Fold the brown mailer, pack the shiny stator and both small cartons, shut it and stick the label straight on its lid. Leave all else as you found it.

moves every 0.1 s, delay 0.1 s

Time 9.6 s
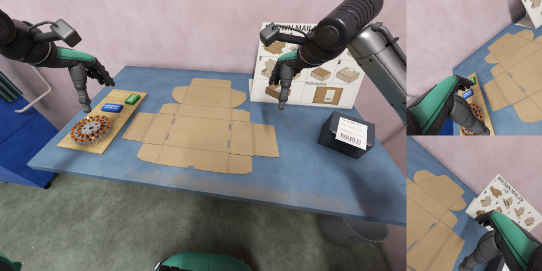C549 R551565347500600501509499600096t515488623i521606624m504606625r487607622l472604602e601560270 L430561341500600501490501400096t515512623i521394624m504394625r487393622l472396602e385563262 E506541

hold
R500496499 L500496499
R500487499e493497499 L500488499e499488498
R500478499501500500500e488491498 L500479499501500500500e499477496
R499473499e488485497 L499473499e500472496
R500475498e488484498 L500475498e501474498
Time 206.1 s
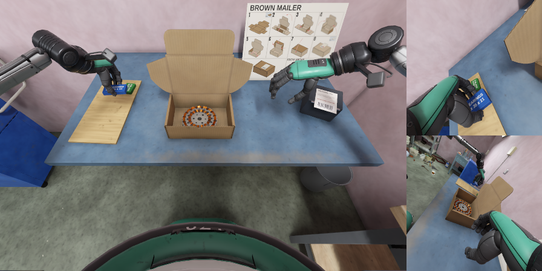C556 R562587345480598506406479527042t514518624i521576625m504575625r487576621l473577609e619551259 L423596365500600501500501400036t516479624i521428626m504428625r487431621l473431609e383551265 E500552

L547496478
L547497480
L548497483
L549498488
L550500493500500500500e524510524
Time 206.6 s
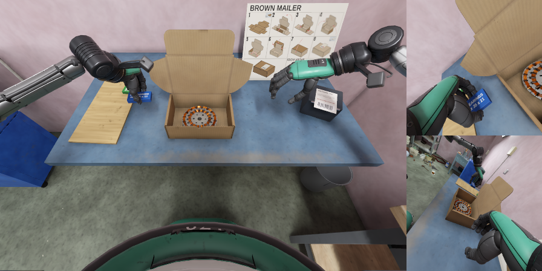C556 R562587345480598506406479527042t514518624i521576625m504575625r487576621l473577609e619551259 L449594354500600500500500400036t516479624i521428626m504428625r487431621l473431609e388555270 E500552

L551501496e528509526
L551500497
L551501498
L552501498
L551501498
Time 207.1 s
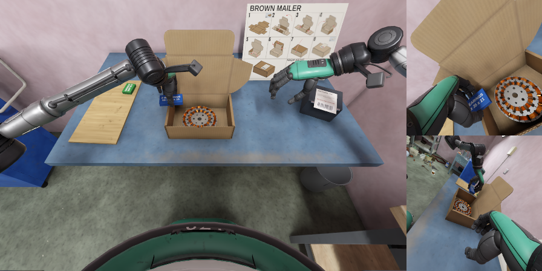C556 R562587345480598506406479527042t514518624i521576625m504575625r487576621l473577609e619551259 L476595352500600500500500400036t516479624i521428626m504428625r487431621l473431609e404561284 E500552

L551502498e539504519
L547506499e538503516
L540514500e534505510
L530526501e526509503
L519537501e517513498
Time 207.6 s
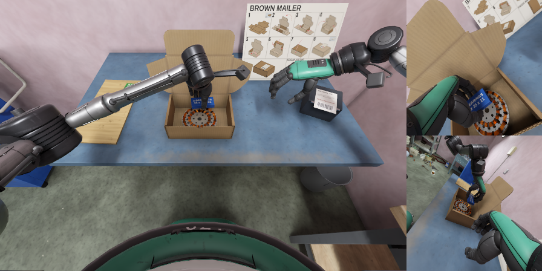C556 R562587345480598506406479527042t514518624i521576625m504575625r487576621l473577609e619551259 L502599351500600499500499400036t516479624i521428626m504428625r487431621l473431609e424564293 E500552

L510537501e509513495
L503525500
L500515500
L499513499501500500500
L499510499
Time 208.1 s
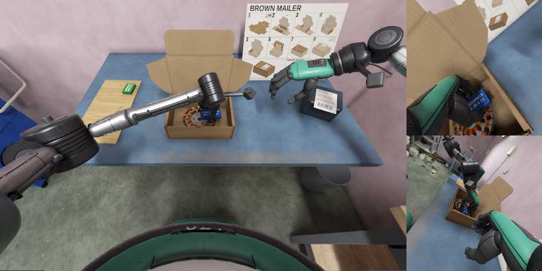C556 R562587345480598506406479527042t514518624i521576625m504575625r487576621l473577609e619551259 L508614352500600499500499400036t516479624i521428626m504428625r487431621l473431609e430569291 E500552

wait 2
L500500500
hold
Lt500493499i500505499r500502500
Lt500499500i500500501m500500501r500500501
Lt500501500i500499500m500499500r500499500l500499500
Lt500501500i500498500m500498500r500498500l500498500
Lt500502500i500498500m500497500r500497499l500497500
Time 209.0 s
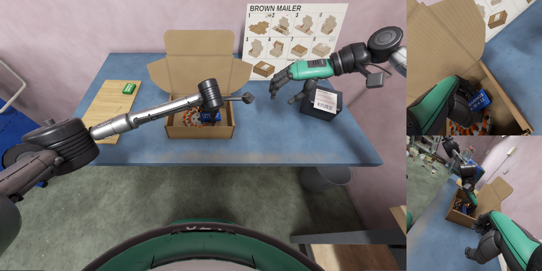C556 R562587345480598506406479527042t514518624i521576625m504575625r487576621l473577609e619551259 L508617352500600500500500400038t516481625i521427626m504428625r487430622l473430609e430571291 E500552

Lt500502500i500497500m500496500r500497500l500496500
Lt500509499i500490499m500491500r500489500l500487500
Lt500508500i500488499m500493500
Lt500505500i500491499l500490500
Li500498500
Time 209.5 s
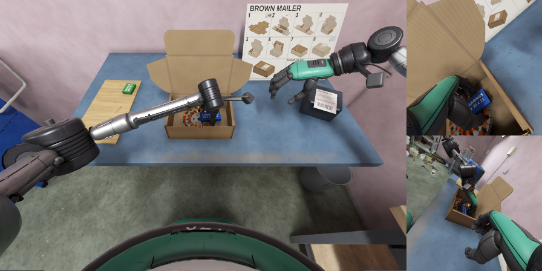C556 R562587345480598506406479527042t514518624i521576625m504575625r487576621l473577609e619551259 L508617352500600500500500400056t515488624i521417625m504419625r487419622l473417609e430571291 E500552

Li500502500r500499500l500499500
hold
L500492500
L500477500
L500474500
L500486500
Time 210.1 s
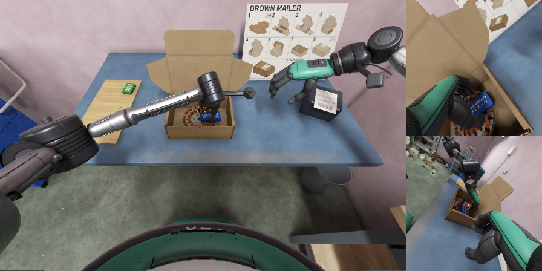C556 R562587345480598506406479527042t514518624i521576625m504575625r487576621l473577609e619551259 L508611352500600500500500400056t515489625i521417625m504418625r487417622l473415609e430569291 E500552

hold
hold
hold
L488481497t500506500i500495501m500494501r500494500l500494499
L474465494t500511500i500489501m500488501r500489500l500492498e475487501
L460468493t500514500i500486500m500485500r500486500l500490497e463486495
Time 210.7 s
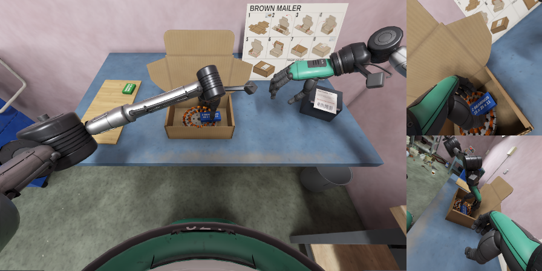C556 R562587345480598506406479527042t514518624i521576625m504575625r487576621l473577609e619551259 L508608352500600500500500400056t515489625i521417625m504418625r487417622l473415609e428568292 E500552

L449480493e455490486
L441488493499500500500e451492478
L438492493i500499500m500499500l500498499e450490473
L438493494
L438493497499501500500
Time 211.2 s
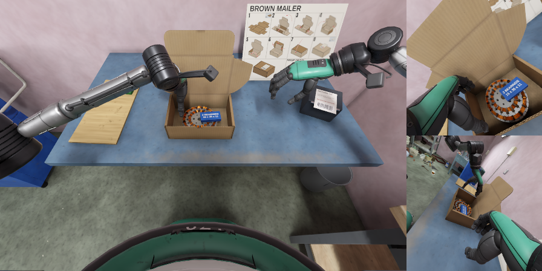C556 R562587345480598506406479527042t514518624i521576625m504575625r487576621l473577609e619551259 L479595348500600501500501400086t515503625i521403625m504403625r487403622l473404606e404562284 E500552

L438494502499503500500
L439496507499505500500l500501501
L441499513499507500500
L444501520500508500500l500499500
L451504529500506500500
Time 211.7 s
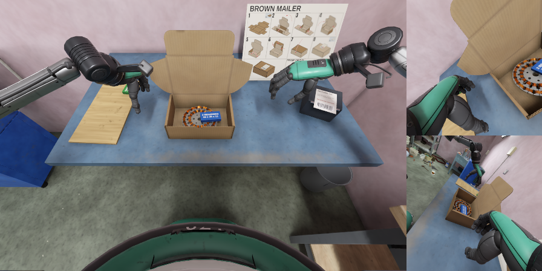C556 R562587345480598506406479527042t514518624i521576625m504575625r487576621l473577609e619551259 L446593350500600500492500400086t515504625i521403625m504403625r487403622l472403606e384553266 E500552

L460507538500504500500e503498507
L469511548e513504521
L475514554e522509530
L478516556e528508534
L479515555
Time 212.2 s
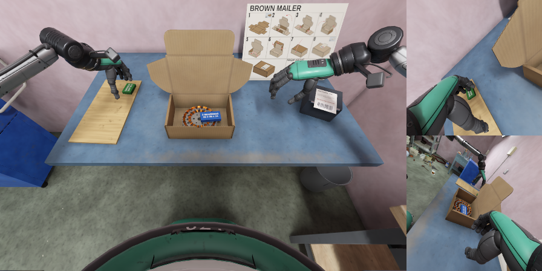C556 R562587345480598506406479527042t514518624i521576625m504575625r487576621l473577609e619551259 L425597372501600499485499401086t515504625i521403625m504403625r487403622l472402606e387552271 E500552

L481513548
L484511542
L487509535
L494505520
L499501507
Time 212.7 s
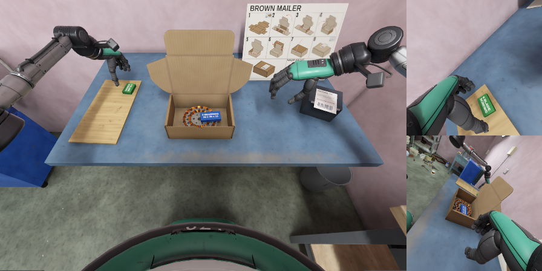C556 R562587345480598506406479527042t514518624i521576625m504575625r487576621l473577609e619551259 L415604397501600499486499401086t515504625i521403625m504403625r487403622l472402606e407552290 E500552

hold
L501499500501500501500
hold
hold
L502516497
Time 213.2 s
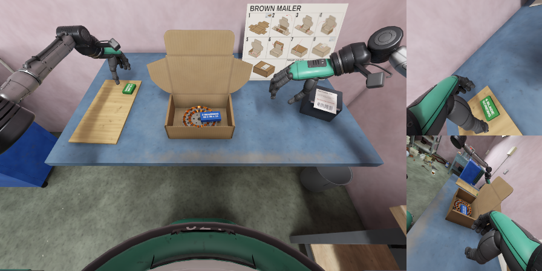C556 R562587345480598506406479527042t514518624i521576625m504575625r487576621l473577609e619551259 L414604399500600500486500401086t515504625i521403625m504403625r487403622l472402606e409552292 E500552

L504531495
L503532496
L501524499
L501520500
L501518499
